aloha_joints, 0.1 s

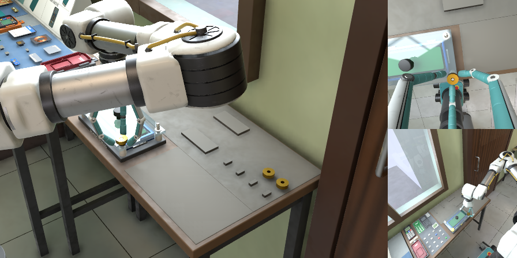R joints 110 33 -103 140 93 -78 -131, 391 -27 60, 0 0 -100, -54 -84 0, 33, tips 0 -23 199, 19 11 199, -20 11 199. Torso joints 265. Base. Camera 42 -926 782, 42 69 -59, 86 -51 1
[1.927, 0.575, -1.795, 2.447, 1.631, -1.364, -2.293, 0.19, 0.000, -0.023, 0.199, 0.019, 0.011, 0.199, -0.020, 0.011, 0.199, 0.265, 0.000, 0.000, 0.000]

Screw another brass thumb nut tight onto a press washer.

[1.916, 0.578, -1.789, 2.449, 1.624, -1.369, -2.881, 0.14, 0.000, -0.019, 0.199, 0.016, 0.009, 0.199, -0.017, 0.010, 0.199, 0.265, 0.000, 0.000, 0.000]
